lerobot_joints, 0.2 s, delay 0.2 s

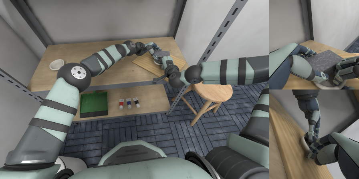R joints 122 47 38 123 16 61 -42, 574 -217 25, 58 -3 -81, 81 -5 58, 2, tips 13 33 104, 19 48 105, 4 48 105, -10 52 102. L joints 99 -9 52 43 -4 -20 -7, 636 -206 51, -17 -72 -67, -91 37 -16, 56, tips 13 -5 106, 17 -76 108, 3 -72 105, -11 -73 102. Torso joints 324. Camera 124 -10 480, 55 -6 -83, -12 -99 0
{"right_j1.pos": 122.4, "right_j2.pos": 47.0, "right_j3.pos": 38.5, "right_j4.pos": 123.2, "right_j5.pos": 16.3, "right_j6.pos": 61.2, "right_j7.pos": -42.4, "right_grip.pos": 3, "right_thumb_x.pos": 13.5, "right_thumb_y.pos": 33.1, "right_thumb_z.pos": 103.5, "right_index_x.pos": 18.9, "right_index_y.pos": 47.8, "right_index_z.pos": 105.2, "right_middle_x.pos": 3.6, "right_middle_y.pos": 47.9, "right_middle_z.pos": 105.0, "right_ring_x.pos": -10.2, "right_ring_y.pos": 51.7, "right_ring_z.pos": 102.0, "left_j1.pos": 99.0, "left_j2.pos": -9.2, "left_j3.pos": 51.7, "left_j4.pos": 42.8, "left_j5.pos": -4.2, "left_j6.pos": -19.6, "left_j7.pos": -6.6, "left_grip.pos": 70, "left_thumb_x.pos": 12.6, "left_thumb_y.pos": -5.1, "left_thumb_z.pos": 105.8, "left_index_x.pos": 17.4, "left_index_y.pos": -76.2, "left_index_z.pos": 107.7, "left_middle_x.pos": 3.1, "left_middle_y.pos": -72.0, "left_middle_z.pos": 105.4, "left_ring_x.pos": -10.8, "left_ring_y.pos": -73.2, "left_ring_z.pos": 102.5, "t1.pos": 324.4}

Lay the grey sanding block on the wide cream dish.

{"right_j1.pos": 122.2, "right_j2.pos": 46.9, "right_j3.pos": 38.5, "right_j4.pos": 123.1, "right_j5.pos": 16.4, "right_j6.pos": 61.0, "right_j7.pos": -42.3, "right_grip.pos": 0, "right_thumb_x.pos": 15.0, "right_thumb_y.pos": 53.9, "right_thumb_z.pos": 93.6, "right_index_x.pos": 16.9, "right_index_y.pos": 33.3, "right_index_z.pos": 98.7, "right_middle_x.pos": 3.3, "right_middle_y.pos": 40.7, "right_middle_z.pos": 101.3, "right_ring_x.pos": -10.1, "right_ring_y.pos": 48.6, "right_ring_z.pos": 101.0, "left_j1.pos": 98.5, "left_j2.pos": -9.2, "left_j3.pos": 51.5, "left_j4.pos": 42.7, "left_j5.pos": -4.5, "left_j6.pos": -19.3, "left_j7.pos": -6.8, "left_grip.pos": 72, "left_thumb_x.pos": 12.3, "left_thumb_y.pos": -4.5, "left_thumb_z.pos": 105.8, "left_index_x.pos": 17.5, "left_index_y.pos": -77.2, "left_index_z.pos": 107.6, "left_middle_x.pos": 3.2, "left_middle_y.pos": -73.1, "left_middle_z.pos": 105.4, "left_ring_x.pos": -10.9, "left_ring_y.pos": -73.4, "left_ring_z.pos": 102.5, "t1.pos": 324.2}
